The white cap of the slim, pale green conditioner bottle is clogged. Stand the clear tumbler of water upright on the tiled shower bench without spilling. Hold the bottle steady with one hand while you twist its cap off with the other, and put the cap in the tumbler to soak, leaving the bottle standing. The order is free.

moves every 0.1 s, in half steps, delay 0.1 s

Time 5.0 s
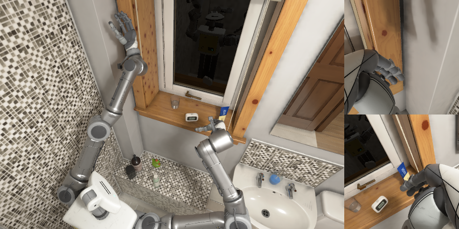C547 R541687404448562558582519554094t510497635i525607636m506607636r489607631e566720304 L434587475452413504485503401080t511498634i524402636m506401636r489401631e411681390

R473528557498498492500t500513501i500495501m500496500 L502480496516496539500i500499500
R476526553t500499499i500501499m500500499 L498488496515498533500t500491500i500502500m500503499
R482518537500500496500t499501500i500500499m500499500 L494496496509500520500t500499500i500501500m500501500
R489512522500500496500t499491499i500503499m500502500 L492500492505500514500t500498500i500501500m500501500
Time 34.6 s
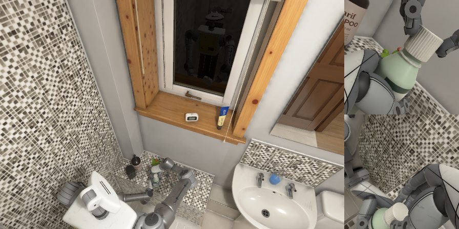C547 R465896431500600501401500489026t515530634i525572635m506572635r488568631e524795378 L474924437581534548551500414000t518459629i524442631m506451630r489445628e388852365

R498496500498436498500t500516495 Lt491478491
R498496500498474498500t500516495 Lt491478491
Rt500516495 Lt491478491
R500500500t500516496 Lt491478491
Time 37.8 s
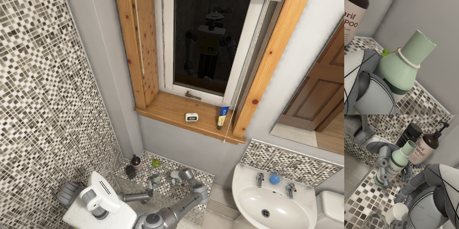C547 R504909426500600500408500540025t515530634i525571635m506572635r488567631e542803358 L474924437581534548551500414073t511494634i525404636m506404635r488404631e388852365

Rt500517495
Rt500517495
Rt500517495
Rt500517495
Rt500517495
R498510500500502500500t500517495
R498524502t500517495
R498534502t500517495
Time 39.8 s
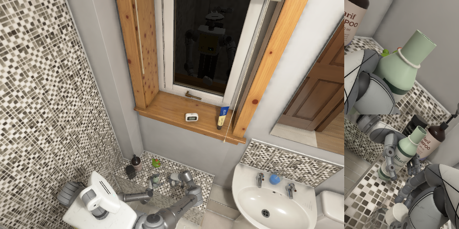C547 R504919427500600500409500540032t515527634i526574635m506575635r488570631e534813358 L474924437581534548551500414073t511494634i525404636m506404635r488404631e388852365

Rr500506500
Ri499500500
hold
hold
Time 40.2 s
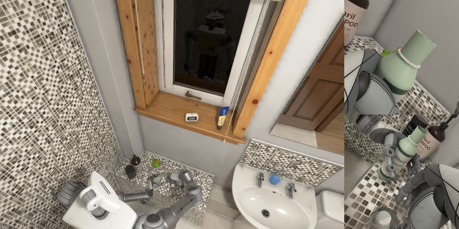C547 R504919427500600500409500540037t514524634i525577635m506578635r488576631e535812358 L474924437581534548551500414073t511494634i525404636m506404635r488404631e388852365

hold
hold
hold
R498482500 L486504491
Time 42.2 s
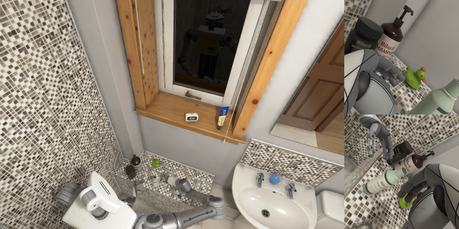C547 R500888412507595531408494539061t512512634i525589635m507590635r488590632e562791335 L442915418581534548551500414073t511494634i525404636m506404635r488404631e345856347

R500504498
L498502498
hold
hold
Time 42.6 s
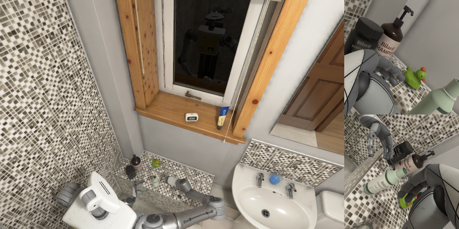C547 R500888412507595531408494539061t512512634i525589635m507590635r488590632e562792335 L442915418581534548551500414073t511494634i525404636m506404635r488404631e345856347

hold
hold
hold
hold
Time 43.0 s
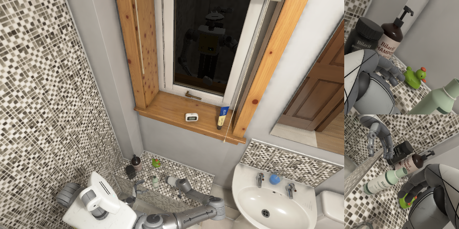C547 R500888412507595531408494539061t512512634i525589635m507590635r488590632e562792335 L442915418581534548551500414073t511494634i525404636m506404635r488404631e345856347

hold
hold
hold
hold
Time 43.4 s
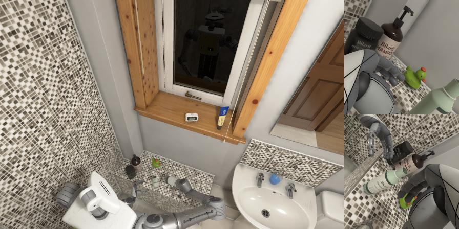C547 R500888412507595531408494539061t512512634i525589635m507590635r488590632e562792335 L442915418581534548551500414073t511494634i525404636m506404635r488404631e345856347

hold
hold
hold
hold
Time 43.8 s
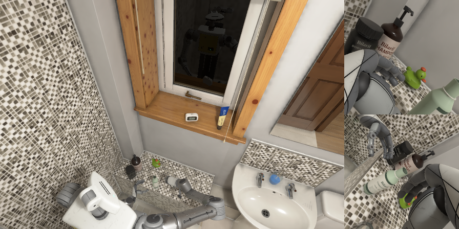C547 R500888412507595531408494539061t512512634i525589635m507590635r488590632e562792335 L442915418581534548551500414073t511494634i525404636m506404635r488404631e345856347

hold
hold
hold
hold
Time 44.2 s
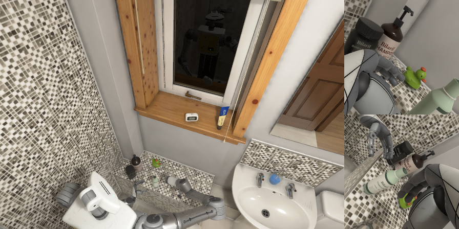C547 R500888412507595531408494539061t512512634i525589635m507590635r488590632e562792335 L442915418581534548551500414073t511494634i525404636m506404635r488404631e345856347

done
